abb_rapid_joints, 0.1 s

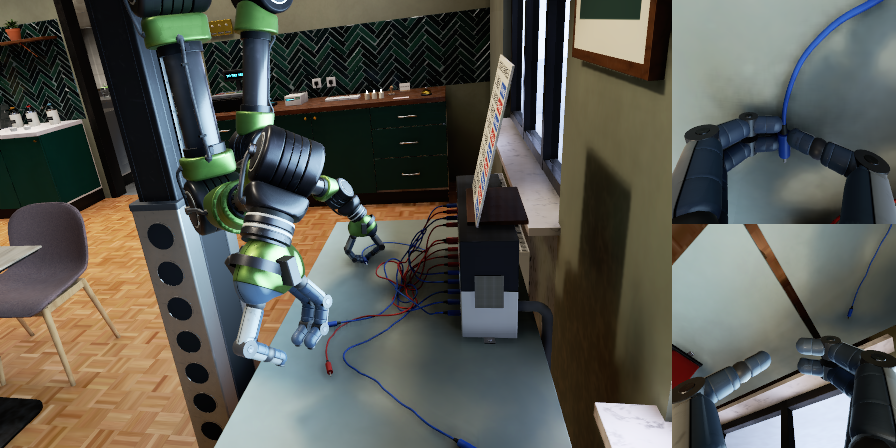R joints 46 -3 121 -34 -95 -115, 315 -540 319, 14 -6 -99, 47 88 2, 25, tips 0 -22 129, 12 20 131, -12 20 130. L joints 59 -21 81 43 -43 112, 230 362 -3, -3 -13 -99, 96 29 -7, 5, tips 0 11 125, 12 -10 128, -12 -11 130. Torso joints 831. Base. Camera 511 -1012 679, -23 90 -36, 97 21 -11
T_ROB_R: MoveAbsJ [45.8,-3.0,120.6,-34.5,-94.9,-114.7], vmax, fine, tool0;
T_ROB_R: g_MoveTo 24.8;
T_ROB_R: Set_thumb [0.0,-21.7,129.5];
T_ROB_R: Set_index [11.5,20.1,130.9];
T_ROB_R: Set_middle [-11.5,20.4,130.4];
T_ROB_L: MoveAbsJ [59.4,-21.3,80.6,43.1,-42.9,111.8], vmax, fine, tool0;
T_ROB_L: g_MoveTo 4.5;
T_ROB_L: Set_thumb [0.0,11.3,124.8];
T_ROB_L: Set_index [11.5,-10.0,127.7];
T_ROB_L: Set_middle [-11.5,-10.6,129.9];
Set_torso [830.7];
Set_base [0.0,0.0,0.0];

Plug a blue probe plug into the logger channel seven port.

T_ROB_R: MoveAbsJ [45.7,-3.0,120.7,-34.5,-95.0,-114.8], vmax, fine, tool0;
T_ROB_R: g_MoveTo 25.4;
T_ROB_R: Set_thumb [0.0,-21.6,129.5];
T_ROB_R: Set_index [11.5,20.4,131.0];
T_ROB_R: Set_middle [-11.5,19.8,130.5];
T_ROB_L: MoveAbsJ [59.7,-21.4,80.4,43.3,-43.3,111.5], vmax, fine, tool0;
T_ROB_L: g_MoveTo 0.0;
T_ROB_L: Set_thumb [0.0,2.1,120.7];
T_ROB_L: Set_index [11.5,-2.4,125.5];
T_ROB_L: Set_middle [-11.5,-0.1,124.4];
Set_base [0.0,-0.2,0.0];
